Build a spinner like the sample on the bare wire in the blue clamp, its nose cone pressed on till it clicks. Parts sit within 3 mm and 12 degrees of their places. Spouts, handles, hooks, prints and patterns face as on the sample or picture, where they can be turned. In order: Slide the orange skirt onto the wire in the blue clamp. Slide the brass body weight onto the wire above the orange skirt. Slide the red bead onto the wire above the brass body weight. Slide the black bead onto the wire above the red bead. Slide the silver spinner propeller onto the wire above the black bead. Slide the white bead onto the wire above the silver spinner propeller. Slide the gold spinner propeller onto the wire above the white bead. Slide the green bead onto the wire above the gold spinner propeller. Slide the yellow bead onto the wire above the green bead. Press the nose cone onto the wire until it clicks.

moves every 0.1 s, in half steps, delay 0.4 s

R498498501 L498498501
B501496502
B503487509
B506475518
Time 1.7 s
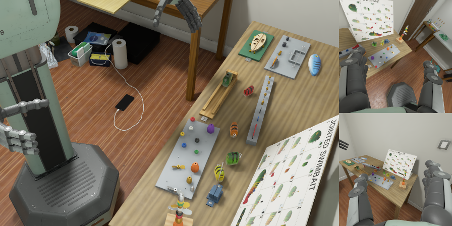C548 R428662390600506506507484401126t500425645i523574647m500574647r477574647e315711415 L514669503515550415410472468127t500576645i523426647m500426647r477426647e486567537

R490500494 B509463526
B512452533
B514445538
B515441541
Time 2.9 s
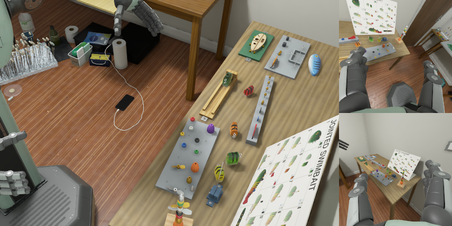C548 R425662363595506530531484406126t500425645i523574647m500574647r477574647e310710362 L481669493535550421420472446127t500576645i523426647m500426647r477426647e448568521

hold
hold
hold
hold
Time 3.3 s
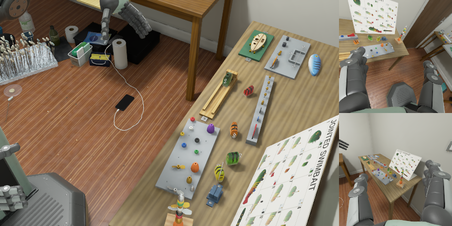C548 R425662356593506535536485408126t500425645i523574647m500574647r477574647e310710347 L473668489540551423424472442127t500576645i523426647m500426647r477426647e437567514

hold
L495498497
hold
hold
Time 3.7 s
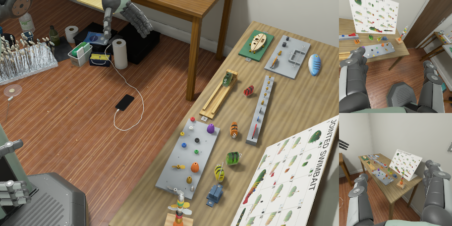C548 R426661358593506535536484408126t500425645i523574647m500574647r477574647e310710347 L475669491540550423423472442127t500576645i523426647m500426647r477426647e437567515

hold
Li500499500r500499500
Li500494497r500494497
Li500484492r500484492
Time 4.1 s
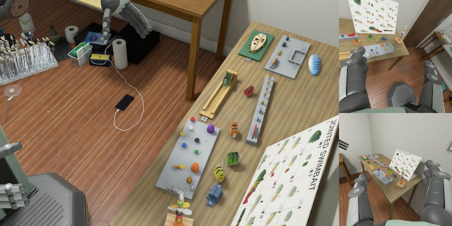C548 R426662357593506535536484408126t500425645i523574647m500574647r477574647e310710347 L474669491540550423423472442127t500576645i523426647m500426647r477426647e437567514

Li500480488r500480488
Li500482489r500482489
Li500487491r500487491
Li500491493r500491493
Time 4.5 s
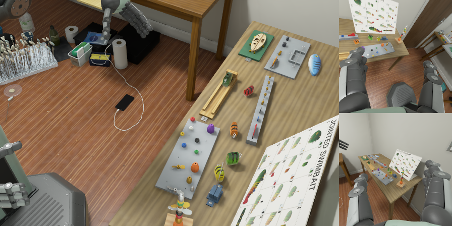C548 R426662357593506535536484408126t500425645i523574647m500574647r477574647e310710347 L474669490540550423423472442127t500576645i523419644m500426647r477419644e437568514

hold
hold
L504504491493490514500t500497500m500503500
L513510480484480531500t500494500m500506500
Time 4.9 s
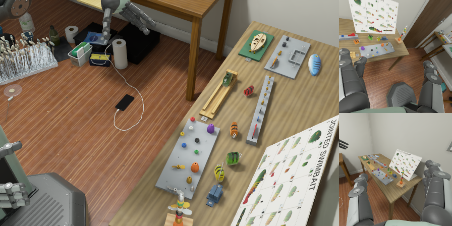C548 R426662357593506535536484408126t500425645i523574647m500574647r477574647e310710347 L474669491540550423423472442127t500576645i523401632m500426647r477401632e437567514

L522516467474468550500t500491500m500509500
L528522459468458565500t500490500m500510500
L530524457467454569500t500490500m500510500
L531524454465454571500t500492500m500510500e516512500
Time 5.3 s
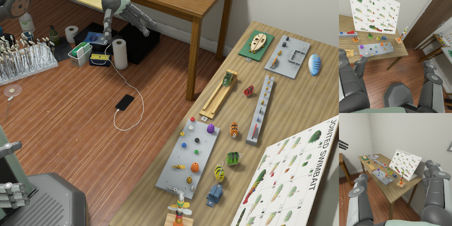C548 R425662357593506535536484408126t500425645i523574647m500574647r477574647e310710347 L476670489540550423431460439126t500573645i523398629m500429647r477398629e438568514

L531524454464454572500t500494500m500510500e515514502
L532524456465454570500t500494500m500511500e517516502
L532524456465454571500t500494499m500511500e525518487
L531522454465452571500t500493499m500511500e538520471
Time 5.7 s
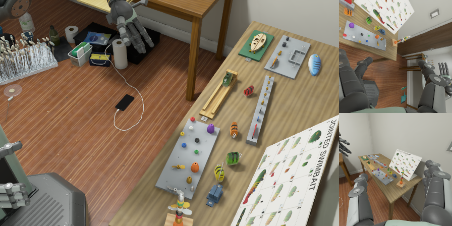C548 R426662357593506535536484408126t500425645i523574647m500574647r477574647e310710347 L482675480539551423475426438105t500562646i523398629m500440647r477398629e441570513

L531524454465452571500t500492499m500511500e534522474
L530522457465454570500t500492500m500512500
L524518465470462558500t500491500m500512500
L516512475479470543500t500491500m500506500
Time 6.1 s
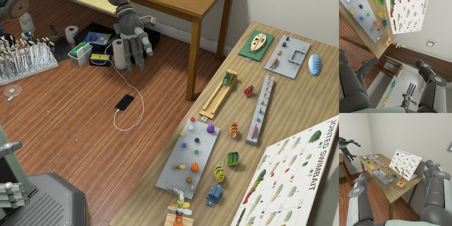C548 R425662357593506535536484408126t500425645i523574647m500574647r477574647e310710347 L490681469539550423544416467082t500554645i523398629m500455647r477398629e448575511

L508506485488482526500t500491500m500505500
Lt500491500m500504500
Lt500490500
Lt500490500
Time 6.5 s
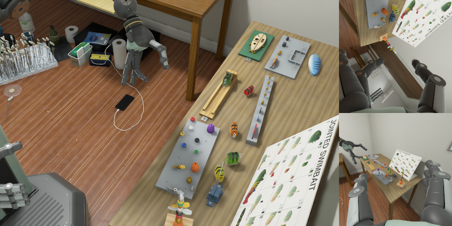C548 R426662357593506535536484408126t500425645i523574647m500574647r477574647e310711347 L497686461540550423580440503060t500545645i523398629m500468647r477398629e452578510

Lt500494499i500502501m500511497r500502501
Lt500499500i500500499m500500499r500500499
L496498501t500498500i500499499m500498500r500499499
L494498502t500498500
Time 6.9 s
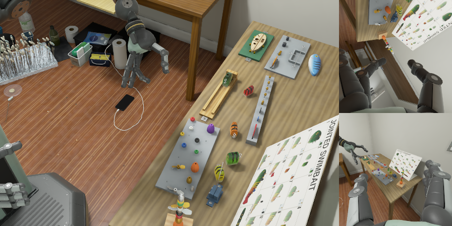C548 R426662357593506535536484408126t500425645i523574647m500574647r477574647e310711347 L497686461540551423582444506048t500536645i523398629m500471647r477398629e452578509

Li500500501r500500501
Lt500498500i500500501r500500501
hold
hold
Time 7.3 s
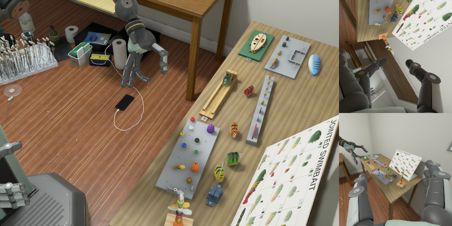C548 R426662357593506535536484408126t500425645i523574647m500574647r477574647e310711347 L497686461540551423582444505042t500532645i523398629m500473646r477398629e452578509

L512504497513510478500i500499499r500499499
L529514494527520455500
L549526491538526442500
L567534488543530439500
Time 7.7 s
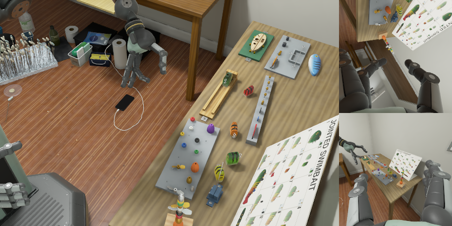C548 R426662357593506535536484408126t500425645i523574647m500574647r477574647e310711347 L497686461540551423582443505041t500530645i523398630m500472646r477398630e452578509

L579540487549534435500e537534461
L583544486552534432500
L586544487556536431500e543546420
L586544489557536435500e545560366
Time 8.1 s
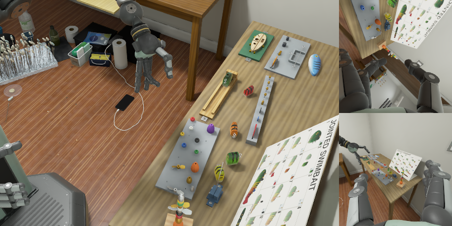C548 R425662357593506535536484408126t500425645i523574647m500574647r477574647e310711347 L505690459545553428558421479041t500530645i523399630m500472646r477399630e455580505

L588544487558534439500e540580334
L583544484554532446500e525594338
L578542483551532451500e509602359
L571538487545526459500e498600387
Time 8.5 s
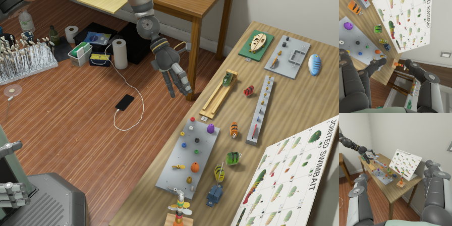C548 R426662357593506535536484408126t500425645i523574647m500574647r477574647e310710347 L525700457554556436506423437041t500530645i523399630m500472646r477399630e464589493

L554526494528514474500e494576425
L534514497e498552461
L517506502e500528485
L504500501500500500500
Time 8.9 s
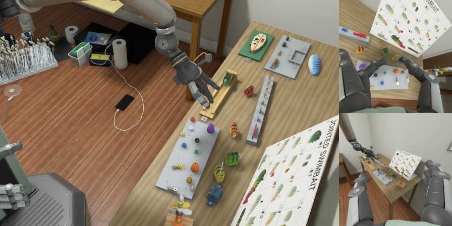C548 R426662357593506535536484408126t500425645i523574647m500574647r477574647e310710347 L543710453560558444463458417041t500530645i523399630m500472646r477399630e470608461

L499496502500500500500
hold
hold
L498498501
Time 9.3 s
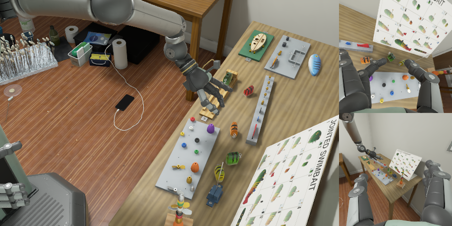C548 R425662357593506535536484408126t500425645i523574647m500574647r477574647e310711347 L550714452562557446457468416041t500530645i523399630m500472646r477399630e470620451

L499498502e495518483
Le489550458
Le482568447
L498500501e478582448
Le477584454
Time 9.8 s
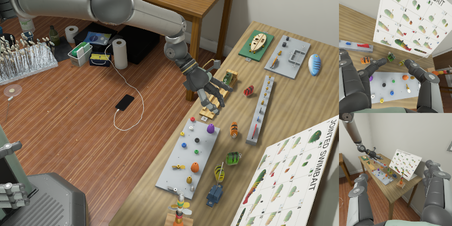C548 R425662357593506535536484408126t500425645i523574647m500574647r477574647e310711347 L550713452562557446457468416041t500530645i523399630m500472646r477399630e470620451

Le476584463
L497498503e473586470
L499496502e473582478
L499496502499498498500e468580488
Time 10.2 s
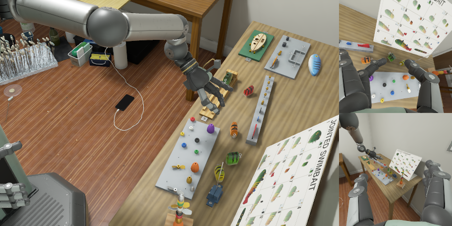C548 R426662357593506535536484408126t500425645i523574647m500574647r477574647e310710347 L550713453562558447457468416041t500530645i523399630m500472646r477399630e466633441

Le466578489
Le465574495
Le466566499
Le466558497
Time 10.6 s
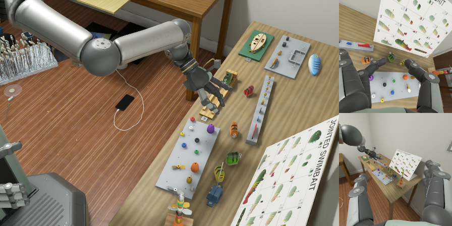C548 R425662357593506535536484408126t500425645i523574647m500574647r477574647e310710347 L550713452562558446457468416041t500530645i523399630m500472646r477399630e461651435

Le468546498
Le470536498
L499496504e474530495
Le476524494
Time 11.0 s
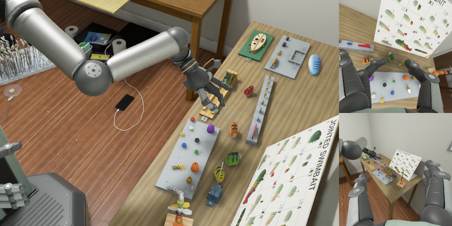C548 R425662357593506535536484408126t500425645i523574647m500574647r477574647e310710347 L550713452562558447457468416041t500530645i523399630m500472646r477399630e454668434

Le478520494
Le479516493
Le482512495
Le484510496
